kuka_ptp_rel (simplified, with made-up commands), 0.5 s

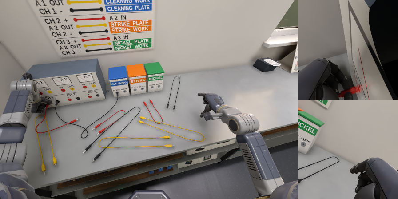R joints 85 36 -79 113 35 -48 12, 536 -275 108, 47 15 -87, 88 0 48, 72, tips 15 -12 123, 16 105 124, 6 44 74, -10 40 66, -21 39 60. L joints 53 66 -48 41 27 -73 97, 594 612 37, 50 -19 -85, 26 -90 35, 0, tips 17 -37 106, 19 -57 109, 6 -45 62, -10 -43 56, -22 -42 51. Torso joints 501. Base. Head 0 46. Camera 115 1 583, 70 0 -72, 0 -100 0

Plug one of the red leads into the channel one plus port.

R: PTP_REL {A1 -0.25, A2 0.06, A3 0.09, A4 -0.17, A5 -0.08, A6 0.02, A7 0.10}
R: GRIP(71.3)
L: PTP_REL {A1 -0.18, A2 0.10, A3 0.00, A4 -0.39, A5 0.03, A6 0.16, A7 -0.04}
L: GRIP(7.9)
L: SET_thumb({thumb_x -2.8, thumb_y 20.4, thumb_z 8.2})
L: SET_index({index_x -4.0, index_y -21.6, index_z 9.4})
L: SET_middle({middle_x 0.0, middle_y 0.0, middle_z 2.1})
L: SET_ring({ring_x 0.1, ring_y 0.7, ring_z 1.0})
L: SET_little({little_x -0.3, little_y 1.0, little_z 1.0})
